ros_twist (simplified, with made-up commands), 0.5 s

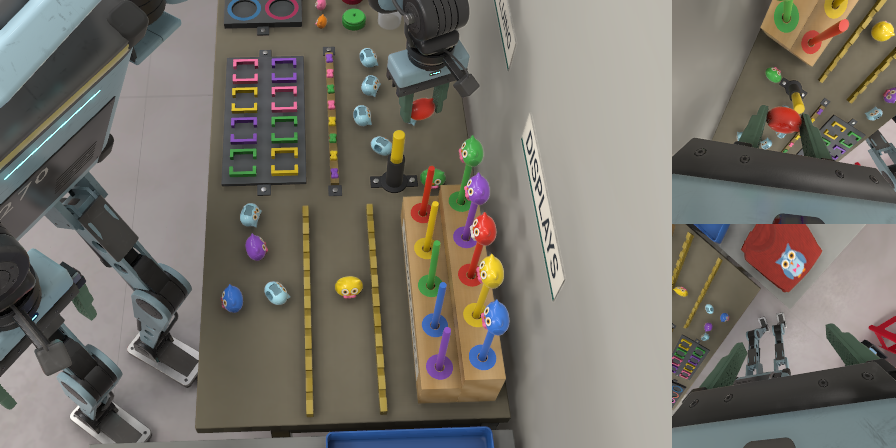R 370 -224 397, 0 0 -100, 0 -100 0, 110. L 461 433 198, 0 0 -100, -57 -82 0, 43. Camera 810 -339 1206, -29 44 -85, 83 56 0

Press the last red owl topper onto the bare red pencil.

right_twist: {linear: {x: 0.000, y: 0.000, z: 0.000}, angular: {x: 0.00, y: 0.00, z: 0.00}}
right_gripper: {position: 0.110}
left_twist: {linear: {x: 0.065, y: -0.167, z: 0.117}, angular: {x: 0.01, y: 0.00, z: 1.73}}
left_gripper: {position: 0.040}
